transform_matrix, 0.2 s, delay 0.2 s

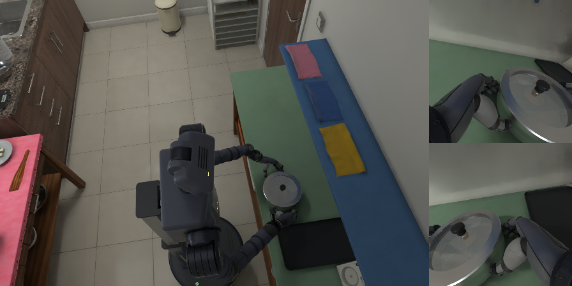R 482 69 815, 11 75 -65, 99 -14 0, 82, tips 9 -3 124, 19 97 125, 4 92 125, -13 93 121, -28 94 108. L 473 259 817, 17 -74 -66, -97 -23 0, 78, tips 10 0 123, 18 -95 125, 4 -92 125, -13 -92 122, -27 -93 108. Base. Camera 136 -385 2378, 1 51 -86, 99 -12 -6
right matrix: 0.092 0.990 0.111 0.482 0.647 -0.144 0.749 0.069 0.757 0.003 -0.653 0.815; gripper: 0.082; thumb: 0.009 -0.003 0.124; index: 0.019 0.097 0.125; middle: 0.004 0.092 0.125; ring: -0.013 0.093 0.121; little: -0.028 0.094 0.108
left matrix: 0.146 -0.974 0.172 0.473 -0.639 -0.226 -0.736 0.259 0.756 -0.002 -0.655 0.817; gripper: 0.078; thumb: 0.010 0.000 0.123; index: 0.018 -0.095 0.125; middle: 0.004 -0.092 0.125; ring: -0.013 -0.092 0.122; little: -0.027 -0.093 0.108
base: 0.000 0.000 0.000

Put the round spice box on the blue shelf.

right matrix: 0.086 0.990 0.109 0.481 0.638 -0.139 0.757 0.087 0.765 0.004 -0.644 0.815; gripper: 0.067; thumb: 0.016 0.009 0.126; index: 0.021 0.091 0.126; middle: 0.004 0.090 0.125; ring: -0.013 0.088 0.121; little: -0.028 0.091 0.109
left matrix: 0.138 -0.977 0.161 0.475 -0.629 -0.212 -0.748 0.243 0.765 0.002 -0.644 0.815; gripper: 0.063; thumb: 0.023 -0.004 0.125; index: 0.023 -0.088 0.126; ring: -0.013 -0.093 0.122; little: -0.028 -0.094 0.108
